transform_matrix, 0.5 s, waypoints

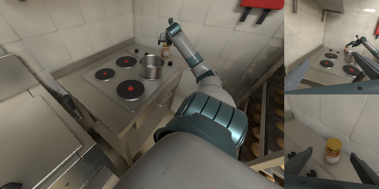R 510 -889 133, 45 -68 -59, -84 -55 0, 110. L 643 45 285, 18 -98 -7, -93 -20 32, 128. Camera 105 -65 492, 43 -54 -73, -78 -62 0
right matrix: 0.317 -0.837 0.446 0.510 -0.492 -0.547 -0.677 -0.889 0.811 -0.005 -0.585 0.133; gripper: 0.110
left matrix: 0.328 -0.927 0.183 0.643 -0.008 -0.197 -0.980 0.045 0.944 0.320 -0.072 0.285; gripper: 0.128

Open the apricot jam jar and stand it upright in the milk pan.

right matrix: 0.304 -0.852 0.426 0.509 -0.500 -0.523 -0.690 -0.897 0.811 -0.003 -0.585 0.128
left matrix: 0.327 -0.927 0.183 0.643 -0.007 -0.196 -0.981 0.046 0.945 0.320 -0.071 0.285
